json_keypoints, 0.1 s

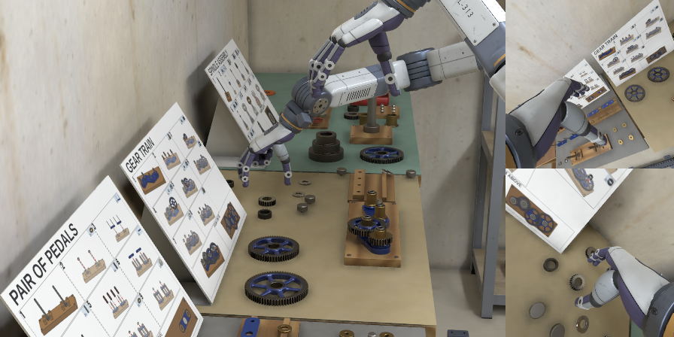R 653 -215 59, 0 -1 -100, 99 11 0, 82, tips 15 -1 124, 24 95 126, 6 95 125, -10 40 66, -21 39 59. L 440 337 417, 0 0 -100, -100 0 0, 96, tips 15 12 123, 21 -106 124, 4 -106 125, -13 -107 122, -28 -104 102. Base. Camera 415 1590 727, 14 -93 -33, -99 -14 -2
{"right": {"points": [653.6, -214.3, 178.9, 602.9, -220.4, 59.1, 704.0, -209.6, 58.8], "thumb": [14.7, -1.3, 124.3], "index": [23.9, 95.3, 125.6], "middle": [6.0, 95.3, 125.2], "ring": [-9.6, 40.3, 65.9], "little": [-21.1, 38.6, 59.2]}, "left": {"points": [440.4, 337.2, 537.5, 382.3, 337.1, 417.5, 498.3, 337.2, 417.5], "thumb": [15.1, 12.0, 123.1], "index": [21.1, -105.7, 124.2], "middle": [4.0, -106.2, 125.3], "ring": [-12.5, -106.9, 121.5], "little": [-28.1, -104.4, 102.2]}, "base": [0.0, 0.0, 0.000]}

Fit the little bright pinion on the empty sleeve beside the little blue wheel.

{"right": {"points": [653.1, -214.2, 166.9, 613.3, -219.2, 47.0, 692.6, -210.7, 46.9], "thumb": [14.7, 10.7, 124.3], "index": [23.9, 84.3, 125.6], "middle": [6.0, 83.3, 125.2], "ring": [-9.7, 40.3, 65.8], "little": [-20.8, 38.8, 58.8]}, "left": {"points": [440.1, 337.1, 537.3, 382.0, 337.0, 417.4, 498.0, 337.1, 417.3]}, "base": [0.0, -0.2, 0.000]}
